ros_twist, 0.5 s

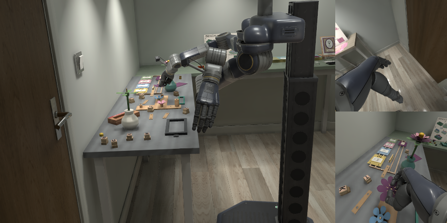R 613 -503 85, 49 6 -87, 14 -99 0, 5, tips 18 32 107, 18 61 108, 6 44 69, -10 40 61, -21 39 55. L 283 384 189, 30 -2 -96, 9 -99 5, 96, tips 15 12 123, 21 -106 124, 4 -106 125, -13 -107 122, -28 -104 102. Base. Camera 152 1458 589, 20 -93 -32, -98 -19 -6

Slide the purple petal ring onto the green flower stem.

right_twist: {linear: {x: 0.019, y: 0.207, z: 0.116}, angular: {x: -0.01, y: 0.00, z: 0.31}}
right_gripper: {position: 0.000}
right_thumb: {thumb_x: 0.000, thumb_y: 0.002, thumb_z: -0.002}
right_index: {index_x: 0.000, index_y: -0.002, index_z: -0.002}
right_middle: {middle_x: 0.000, middle_y: 0.000, middle_z: -0.009}
right_ring: {ring_x: -0.002, ring_y: 0.002, ring_z: -0.007}
right_little: {little_x: -0.002, little_y: 0.002, little_z: -0.005}
left_twist: {linear: {x: 0.000, y: 0.000, z: 0.000}, angular: {x: 0.00, y: 0.00, z: 0.00}}
left_gripper: {position: 0.096}
left_thumb: {thumb_x: 0.000, thumb_y: 0.000, thumb_z: 0.000}
left_index: {index_x: 0.000, index_y: 0.000, index_z: 0.000}
left_middle: {middle_x: 0.000, middle_y: 0.000, middle_z: 0.000}
left_ring: {ring_x: 0.000, ring_y: 0.000, ring_z: 0.000}
left_little: {little_x: 0.000, little_y: 0.000, little_z: 0.000}
cmd_vel: {linear: {x: 0.000, y: 0.000}, angular: {z: 0.000}}
